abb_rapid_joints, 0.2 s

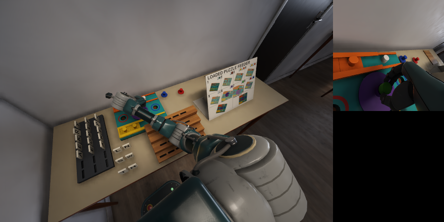R joints 30 11 -30 85 -14 -102 80, 592 -154 76, 0 0 -100, 51 -86 0, 24, tips 16 28 124, 24 67 125, 6 67 125, -10 41 57, -22 41 52. Torso joints 763. Base. Head -34 54. Camera 115 -42 694, 48 -33 -82, -57 -82 0
MoveAbsJ [30.5,10.9,-30.4,84.6,-13.7,-101.7,79.7], vmax, fine, tool0;
g_MoveTo 24.5;
Set_thumb [16.3,27.7,124.0];
Set_index [23.9,67.3,125.0];
Set_middle [6.2,67.0,124.9];
Set_ring [-9.5,41.5,57.0];
Set_little [-21.8,41.0,51.8];
Set_torso [763.0];
Set_base [0.0,0.0,0.0];
Set_head [-34.5,54.5];

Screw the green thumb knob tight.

MoveAbsJ [30.1,12.6,-31.3,86.2,-11.9,-100.0,76.7], vmax, fine, tool0;
g_MoveTo 26.9;
Set_thumb [16.2,27.5,123.8];
Set_index [24.0,69.4,125.0];
Set_middle [6.2,69.4,124.9];
Set_ring [-9.1,41.5,57.5];
Set_little [-21.7,40.6,52.3];
Set_base [-0.1,-0.1,0.0];
Set_head [-34.4,54.5];
